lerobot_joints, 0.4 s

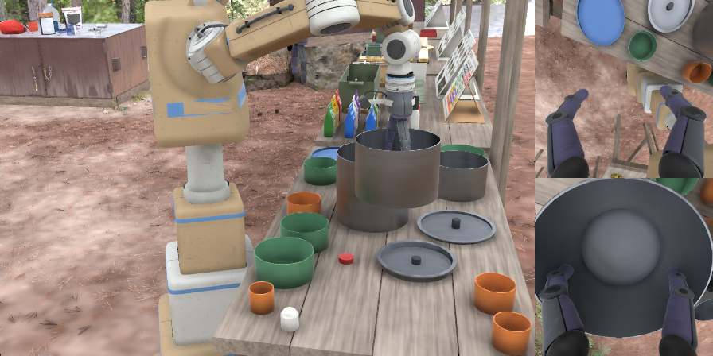R joints 125 46 -126 100 -76 21 57, 394 -376 275, 0 0 -100, 14 99 0, 126, tips 0 -81 141, 0 75 147. L joints 142 36 -128 122 -66 31 -102, 332 279 331, 0 0 -100, 0 -100 0, 107, tips 0 62 146, 0 -62 146. Torso joints 587. Base. Camera -102 -1573 722, 16 92 -36, 98 -18 -3
{"right_j1.pos": 125.2, "right_j2.pos": 46.3, "right_j3.pos": -126.2, "right_j4.pos": 99.9, "right_j5.pos": -76.1, "right_j6.pos": 21.0, "right_j7.pos": 56.6, "right_grip.pos": 100, "right_thumb_x.pos": 0.0, "right_thumb_y.pos": -81.2, "right_thumb_z.pos": 140.6, "right_index_x.pos": 0.0, "right_index_y.pos": 75.2, "right_index_z.pos": 147.2, "left_j1.pos": 141.7, "left_j2.pos": 36.4, "left_j3.pos": -128.3, "left_j4.pos": 121.6, "left_j5.pos": -65.9, "left_j6.pos": 31.5, "left_j7.pos": -101.9, "left_grip.pos": 85, "left_thumb_x.pos": 0.0, "left_thumb_y.pos": 61.8, "left_thumb_z.pos": 146.3, "left_index_x.pos": 0.0, "left_index_y.pos": -61.6, "left_index_z.pos": 146.5, "t1.pos": 586.5, "forward.pos": 0.0, "left.pos": 0.0, "turn_left.pos": 0.0}

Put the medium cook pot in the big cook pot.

{"right_j1.pos": 128.9, "right_j2.pos": 37.4, "right_j3.pos": -125.5, "right_j4.pos": 99.3, "right_j5.pos": -74.8, "right_j6.pos": 27.8, "right_j7.pos": 66.1, "right_grip.pos": 100, "right_thumb_x.pos": 0.0, "right_thumb_y.pos": -106.2, "right_thumb_z.pos": 122.6, "right_index_x.pos": 0.0, "right_index_y.pos": 105.8, "right_index_z.pos": 119.0, "left_j1.pos": 141.8, "left_j2.pos": 36.5, "left_j3.pos": -128.3, "left_j4.pos": 121.7, "left_j5.pos": -65.9, "left_j6.pos": 31.5, "left_j7.pos": -101.9, "left_grip.pos": 85, "left_thumb_x.pos": 0.0, "left_thumb_y.pos": 61.9, "left_thumb_z.pos": 146.3, "left_index_x.pos": 0.0, "left_index_y.pos": -61.6, "left_index_z.pos": 147.2, "t1.pos": 586.1, "forward.pos": 0.1, "left.pos": 0.0, "turn_left.pos": 0.0}
